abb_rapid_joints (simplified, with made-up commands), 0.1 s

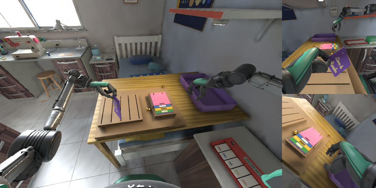R joints 41 81 -40 116 72 -56 18, 469 -309 190, 0 0 -100, 95 30 0, 32, tips 15 24 124, 24 70 126, 6 71 125, -10 40 66, -21 39 59. L joints 42 22 -9 65 87 -103 -42, 491 163 157, -44 -44 -78, -41 87 -26, 0, tips 20 -60 116, 20 -71 127, 5 -66 125, -10 -40 66, -22 -39 59. Torso joints 335. Base. Head -2 41. Camera 104 -3 557, 73 -2 -69, -3 -100 0
T_ROB_R: MoveAbsJ [40.9,80.5,-40.5,116.4,72.3,-56.3,17.7], v10, fine, tool0;
T_ROB_R: g_MoveTo 31.9;
T_ROB_R: Set_thumb [14.5,23.6,124.3];
T_ROB_R: Set_index [23.9,70.3,125.6];
T_ROB_R: Set_middle [6.1,70.7,125.1];
T_ROB_R: Set_ring [-9.7,40.2,66.0];
T_ROB_R: Set_little [-21.1,38.7,59.3];
T_ROB_L: MoveAbsJ [42.3,21.6,-9.2,65.0,86.8,-103.1,-41.9], v10, fine, tool0;
T_ROB_L: g_MoveTo 0.0;
T_ROB_L: Set_thumb [19.9,-59.7,115.9];
T_ROB_L: Set_index [19.6,-71.4,127.2];
T_ROB_L: Set_middle [4.8,-66.4,124.6];
T_ROB_L: Set_ring [-9.8,-39.9,65.9];
T_ROB_L: Set_little [-21.5,-38.6,59.3];
Set_torso [334.8];
Set_base [0.0,0.0,0.0];
Set_head [-1.7,40.8];

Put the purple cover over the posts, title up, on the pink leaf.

T_ROB_R: Set_thumb [14.7,23.4,124.3];
T_ROB_R: Set_index [23.8,70.6,125.6];
T_ROB_R: Set_ring [-9.7,40.3,65.7];
T_ROB_R: Set_little [-20.9,38.6,59.2];
T_ROB_L: MoveAbsJ [43.0,20.3,-11.7,66.1,84.0,-102.4,-27.3], v150, fine, tool0;
T_ROB_L: Set_thumb [22.1,-84.6,94.7];
T_ROB_L: Set_index [20.2,-55.9,123.5];
T_ROB_L: Set_middle [5.2,-56.7,120.7];
T_ROB_L: Set_ring [-9.8,-40.0,65.9];
T_ROB_L: Set_little [-21.1,-38.6,60.0];
Set_base [0.0,0.2,0.0];
